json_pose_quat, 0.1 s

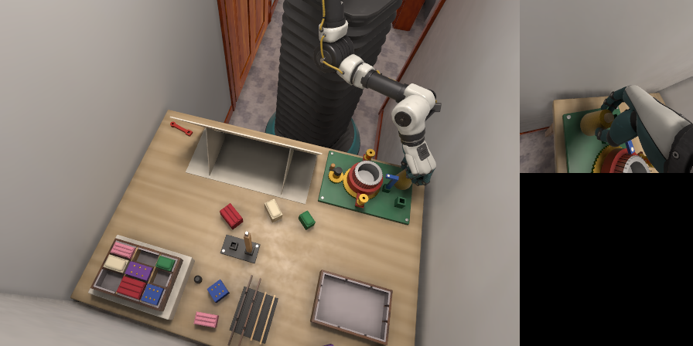R 527 -300 95, 1 0 -100, 98 -19 1, 35, tips 15 20 125, 24 70 125, 6 71 125, -10 43 56, -22 42 51. Base. Camera 499 -924 953, -32 31 -90, 70 71 -1
{"arm": {"position": [0.527, -0.300, 0.095], "rotation": [0.004, 0.772, 0.636, 0.001], "gripper": 0.035, "thumb": [0.015, 0.020, 0.125], "index": [0.024, 0.070, 0.125], "middle": [0.006, 0.071, 0.125], "ring": [-0.010, 0.043, 0.056], "little": [-0.022, 0.042, 0.051]}, "base": [0.000, 0.000, 0.000]}

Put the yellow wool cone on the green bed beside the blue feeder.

{"arm": {"gripper": 0.048, "thumb": [0.015, 0.012, 0.125], "index": [0.024, 0.080, 0.125], "middle": [0.006, 0.080, 0.125], "ring": [-0.010, 0.042, 0.058], "little": [-0.022, 0.041, 0.052]}}
